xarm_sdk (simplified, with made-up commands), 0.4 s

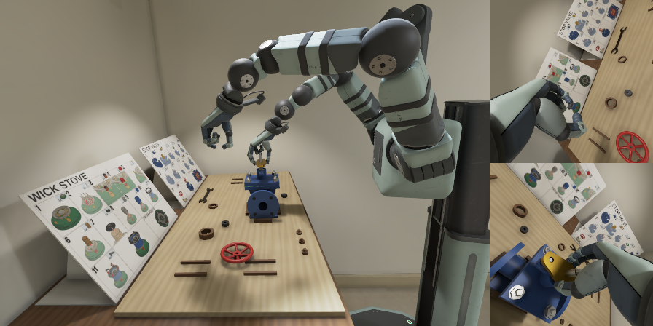R 515 41 202, -3 -3 -100, 99 14 -4, 31, tips 13 17 104, 20 60 105, 5 61 105, -8 36 46. L 557 294 298, -1 0 -100, -98 20 1, 11, tips 14 -22 91, 14 -57 92, 5 -36 62, -8 -34 55. Base. Camera 284 876 417, 32 -92 -24, -95 -31 -6
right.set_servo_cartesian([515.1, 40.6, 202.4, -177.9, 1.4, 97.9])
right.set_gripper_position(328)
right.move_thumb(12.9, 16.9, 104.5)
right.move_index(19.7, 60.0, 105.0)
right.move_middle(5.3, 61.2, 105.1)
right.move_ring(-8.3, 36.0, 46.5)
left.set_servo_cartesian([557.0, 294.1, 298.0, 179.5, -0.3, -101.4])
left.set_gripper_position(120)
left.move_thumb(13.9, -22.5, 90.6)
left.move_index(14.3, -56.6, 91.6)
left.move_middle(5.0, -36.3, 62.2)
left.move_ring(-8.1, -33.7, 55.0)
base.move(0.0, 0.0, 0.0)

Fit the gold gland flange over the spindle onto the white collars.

right.set_servo_cartesian([515.4, 40.9, 191.7, -177.9, 1.4, 97.9])
right.set_gripper_position(173)
right.move_thumb(14.6, 37.9, 99.3)
right.move_index(18.6, 51.3, 102.8)
right.move_middle(4.5, 49.3, 101.1)
right.move_ring(-8.3, 35.8, 46.6)
left.set_servo_cartesian([557.0, 294.2, 298.0, 179.5, -0.2, -101.4])
left.set_gripper_position(121)
left.move_thumb(13.9, -21.8, 90.8)
left.move_index(13.8, -56.4, 91.3)
left.move_middle(5.0, -36.4, 62.3)
left.move_ring(-8.1, -33.7, 55.1)
base.move(0.1, -0.1, 0.0)
